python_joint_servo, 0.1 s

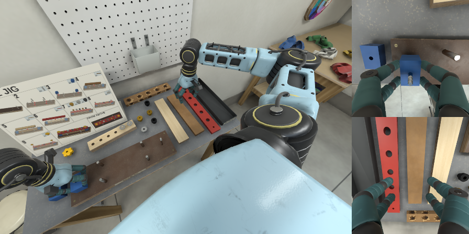R joints 63 82 -67 113 85 -88 -50, 412 -372 121, 0 0 -100, 16 99 0, 63, tips 19 -40 131, 19 40 131, -19 40 131, -19 -39 131. L joints 102 53 -120 121 -95 69 -34, 391 189 66, 0 0 -100, -20 -98 0, 33, tips 19 24 131, 19 -25 131, -19 -25 131, -19 24 130. Torso joints 686. Base. Camera 108 -47 575, 43 -37 -82, -64 -76 0
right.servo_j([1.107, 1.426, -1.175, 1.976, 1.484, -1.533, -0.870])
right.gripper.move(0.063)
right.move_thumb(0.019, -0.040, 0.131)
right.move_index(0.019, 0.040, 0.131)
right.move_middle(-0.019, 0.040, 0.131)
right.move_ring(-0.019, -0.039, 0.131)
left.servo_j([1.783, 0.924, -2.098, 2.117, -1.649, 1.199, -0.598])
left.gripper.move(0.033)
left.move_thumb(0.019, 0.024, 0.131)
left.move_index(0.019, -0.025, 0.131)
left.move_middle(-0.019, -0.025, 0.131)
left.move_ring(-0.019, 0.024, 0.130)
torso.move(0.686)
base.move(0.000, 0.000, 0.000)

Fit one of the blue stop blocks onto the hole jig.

right.servo_j([1.107, 1.425, -1.175, 1.975, 1.483, -1.533, -0.870])
right.move_ring(-0.019, -0.040, 0.131)
left.servo_j([1.766, 0.917, -2.105, 2.108, -1.666, 1.184, -0.596])
left.gripper.move(0.018)
left.move_thumb(0.019, 0.014, 0.128)
left.move_index(0.019, -0.008, 0.126)
left.move_middle(-0.019, -0.009, 0.126)
left.move_ring(-0.019, 0.008, 0.126)
